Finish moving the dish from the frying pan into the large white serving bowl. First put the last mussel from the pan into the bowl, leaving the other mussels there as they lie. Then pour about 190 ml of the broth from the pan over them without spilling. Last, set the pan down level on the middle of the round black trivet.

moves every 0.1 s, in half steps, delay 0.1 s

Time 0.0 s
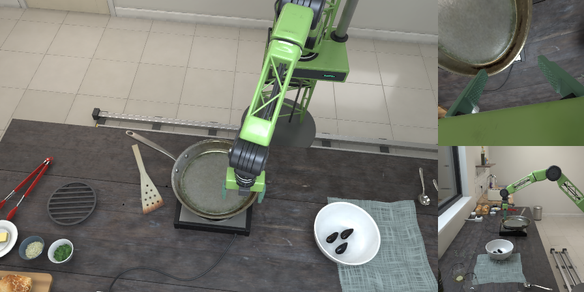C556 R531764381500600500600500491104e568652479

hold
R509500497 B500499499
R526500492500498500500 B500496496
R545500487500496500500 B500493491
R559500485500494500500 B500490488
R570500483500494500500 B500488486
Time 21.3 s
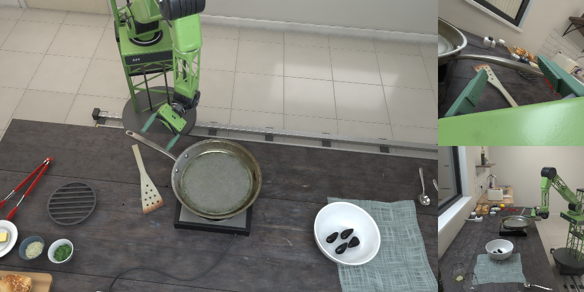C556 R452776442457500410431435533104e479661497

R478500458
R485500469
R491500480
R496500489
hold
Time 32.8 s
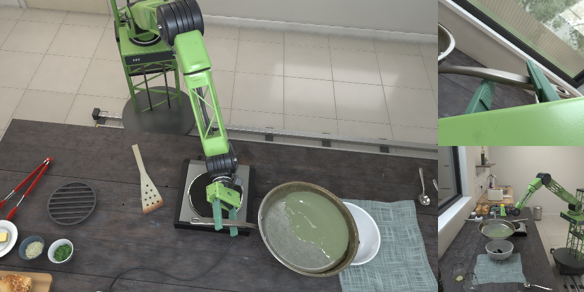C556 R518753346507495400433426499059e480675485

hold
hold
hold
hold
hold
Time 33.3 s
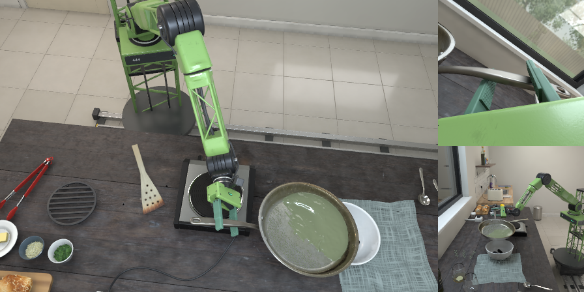C556 R519753346508496400433426498059e480675485

hold
hold
hold
hold
hold
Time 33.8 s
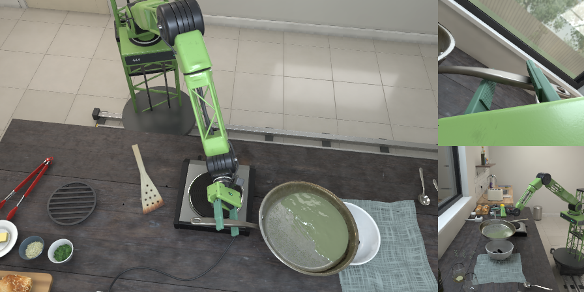C556 R519753346509496401433426497059e479675485

hold
hold
hold
hold
hold
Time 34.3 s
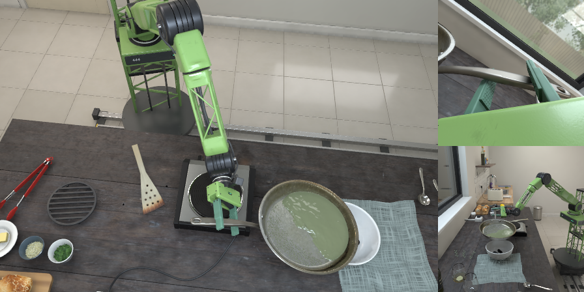C556 R519753346510496401432426496059e479675486

hold
hold
hold
hold
hold
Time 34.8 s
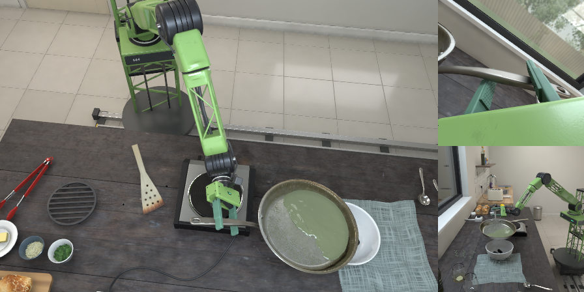C556 R518752346509496401432427497059e479675485

hold
hold
hold
hold
hold
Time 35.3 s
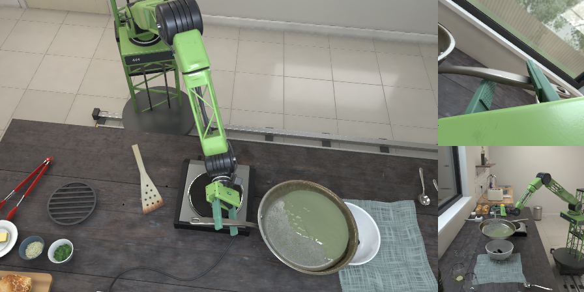C556 R518752346508495400432427498059e479675485

hold
hold
hold
R504492501504500476500
R504484503504496476500
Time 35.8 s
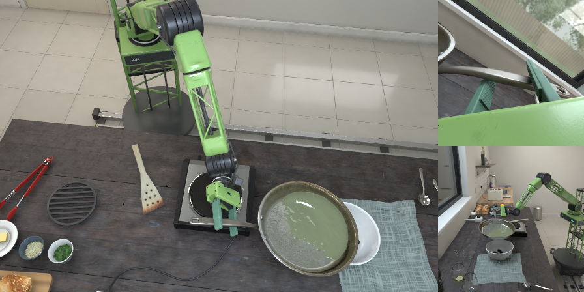C556 R518753346507495400432426499059e480675485

R502476502503500478500
R504472501503504480500
R512466502504502485500
R516456502504498485500
R514448502503500482500
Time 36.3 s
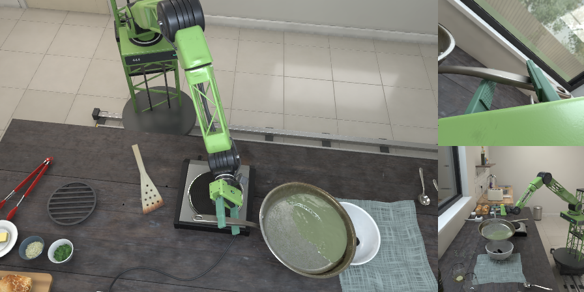C556 R520749346507498400440420497059e480672488

R514450500501504482500
R520452501501502484500
R521450505500498486500
R517450505501498482500
R514460502499500480500
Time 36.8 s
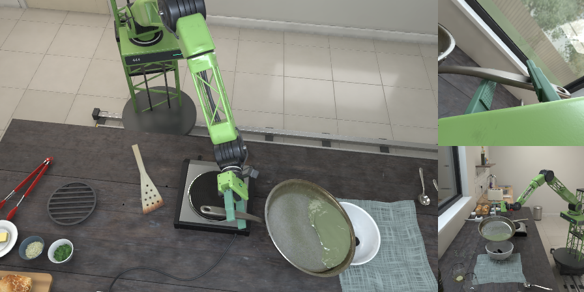C556 R525737346508499400451413497059e481667492

R512470502499502482500
R510476502501500482500
R508476501501498480500
R506476503502498476500
R504478503499502480500
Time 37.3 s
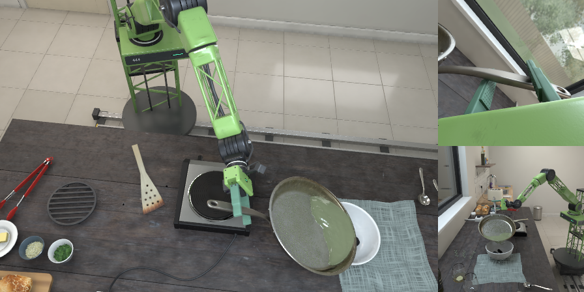C556 R528731347508500400456410497059e481664495

R508484501
R508484501501500480500
R506478503501498478500
R506478501501500478500
R508484501501500480500
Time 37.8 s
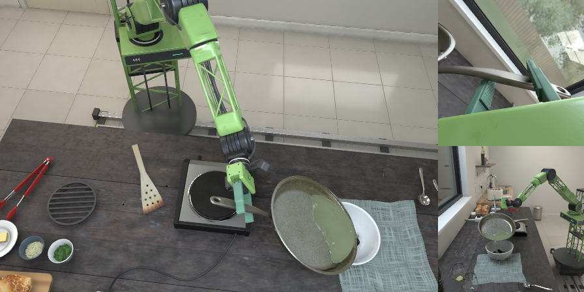C556 R530727347507499400458409498059e482663496

R506482501499502484500
R508484501
R508482503501498478500
R508476503501500478500
R508482501503502478500
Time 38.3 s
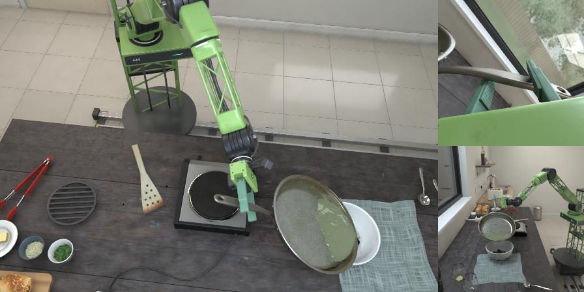C556 R532724347508499400461408498059e483662497

R508486501503502480500
R508480503503500482500
R510480502
R510478502503500480500
R512476502501502482500
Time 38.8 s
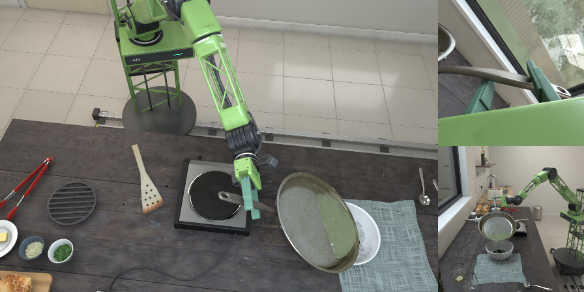C556 R534722347507501400464407496059e483661499

R514478502501500484500
R514478502501498484500
R512476504503498482500
R512476502501502484500
R514478502500502486500
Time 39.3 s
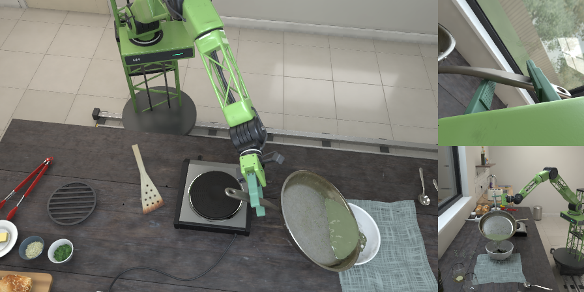C556 R537718347507502400468406496059e485660500

R516480502500500486500
R515476504501498484500
R514474504501498484500
R512480502500500486500
R510484502500502486500
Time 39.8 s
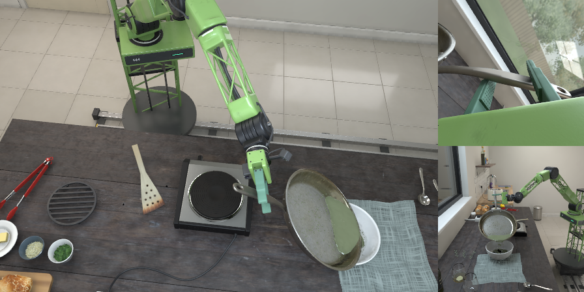C556 R541713348507502400472404496059e486660501

R506486501501502484500
R504488501
hold
hold
hold
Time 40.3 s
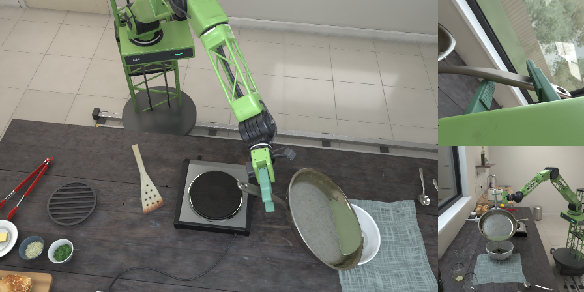C556 R543711348506502400474403496059e487660502

hold
hold
hold
R498494500499500484500
hold
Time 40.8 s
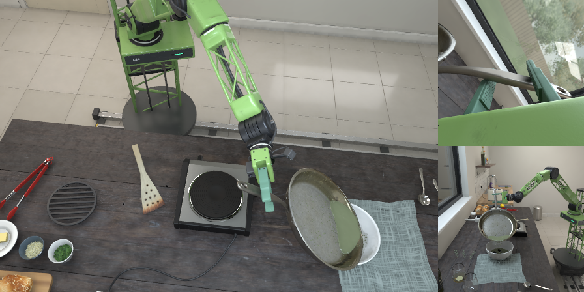C556 R543712348506502400474403496059e487660502

R498496502500498486500
R495494503500498486500
R496494501498498486500
R498494500498500486500
R502494500500500486500
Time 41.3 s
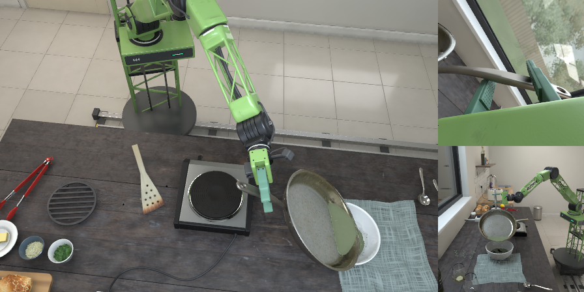C556 R542712348507501400476403498059e487660501

R506488503502498486500
R508484503500498486500
R506484501498502488500
R506490499
R506492501
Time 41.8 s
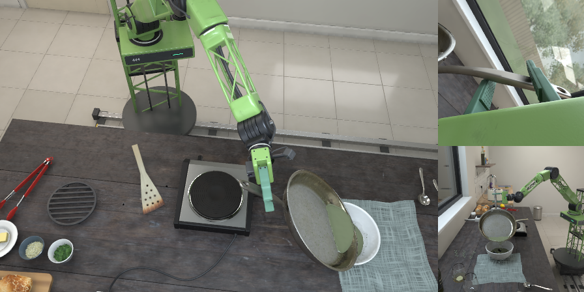C556 R544711348507499400480402499059e487660501

R501488504502498484500
hold
hold
R500496500500500486500
hold
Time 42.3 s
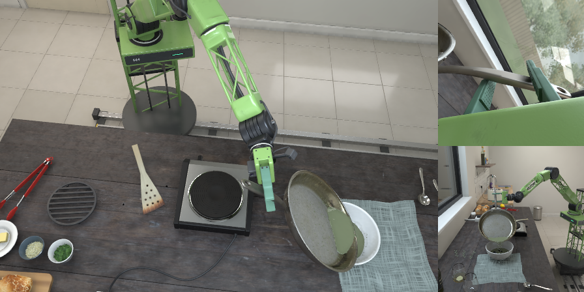C556 R544710348507500400481402499059e488660502

hold
hold
hold
hold
hold
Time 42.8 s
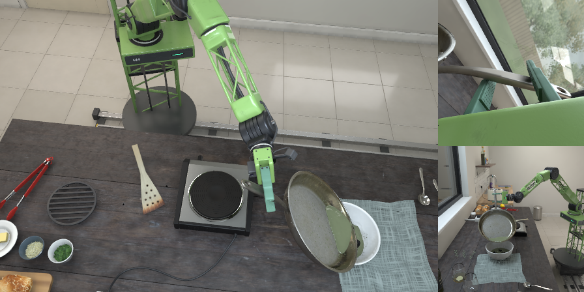C556 R544711348507500400481402499059e488660502

hold
hold
hold
hold
hold
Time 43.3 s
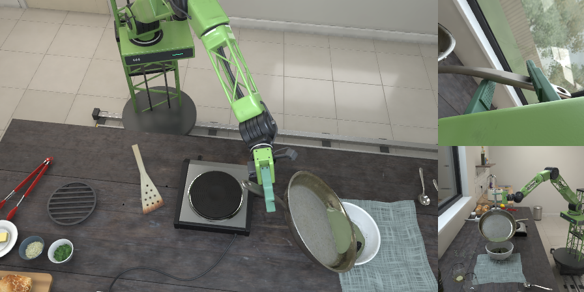C556 R544711348508500400481402498059e488660502

hold
hold
R492500501501500482500
R482504501501500478500
R468516499500500472500
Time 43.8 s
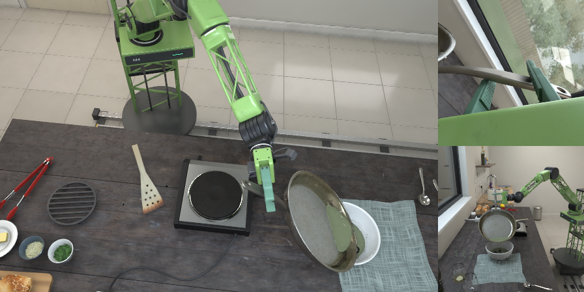C556 R544711348508500400480402498059e487660502

R456528497501500468500
R446546496504500462500
R438556496503500458500
R436568496503500454500
R440576497503502454500
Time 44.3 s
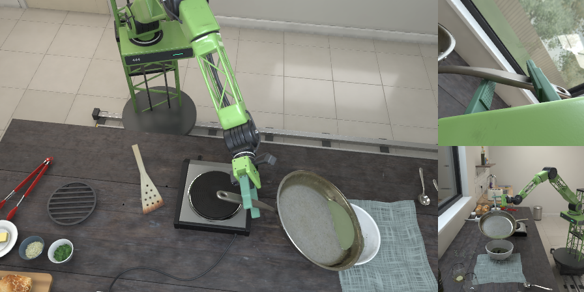C556 R532722347509499400457410497059e482661498

R443578499503504456500
R445578500503504456500
R439568503504506460500
R426554509504510464500
R413536515503516470500
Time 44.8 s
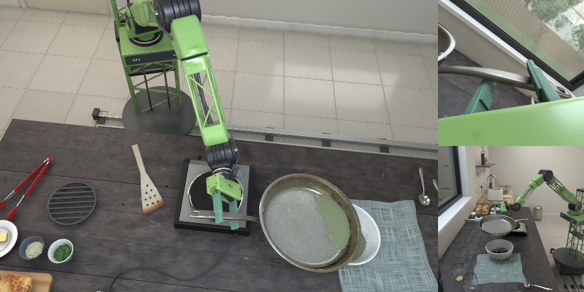C556 R516743346507500400433426496059e477668490

R402524519502518472500
R391510523502518476500
R386506527500518474500
R384502532500522476500
R385504535499524478500
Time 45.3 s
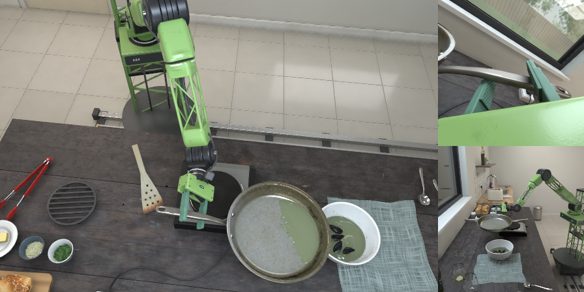C556 R488751351490500401429430507059e468666488

R391506538499520478500
R390504541498518475500
R388502545496520475500
R390506545494524477500
R393506550494522477500
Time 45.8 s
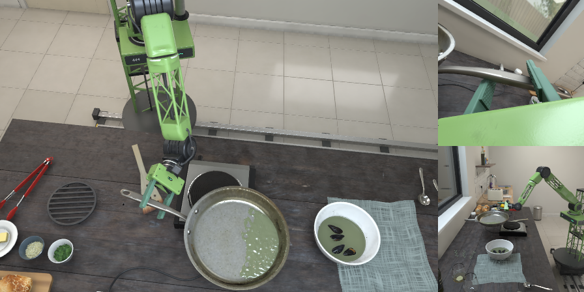C556 R457754361468502405431430521059e458660489

R394504554494520477500
R396502559492518476500
R397504561491522478500
R399508563491524480500
R403506566491522480500
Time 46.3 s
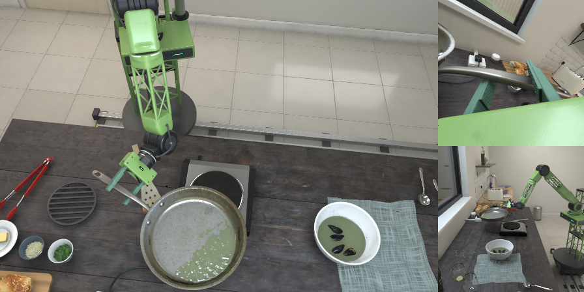C556 R428757376449504414436431535059e448656490

R404504568489520480500
R406504572487520482500
R407508575487522482500
R411508577489522482500
R412506581486522484500
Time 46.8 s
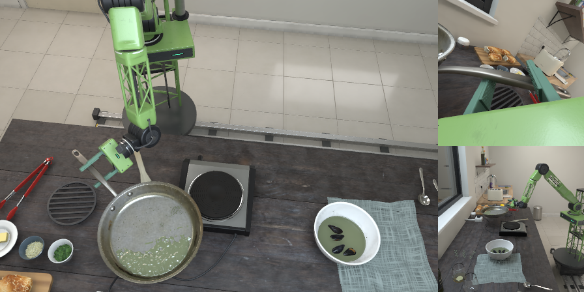C556 R401760394431505428445432548059e438653491

R416506582482522483500
R418506586484522483500
R421506591486524486500
R425508591484522487500
R429506594482522487500
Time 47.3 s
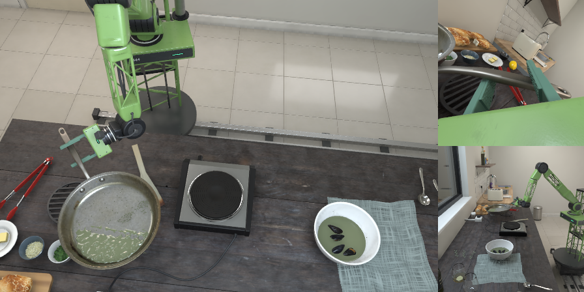C556 R378763417416507446457431558059e428651493

R432508597482522487500
R436508599481522489500
R441512594481520491500
R448516587481518491500
R458524572481516491500
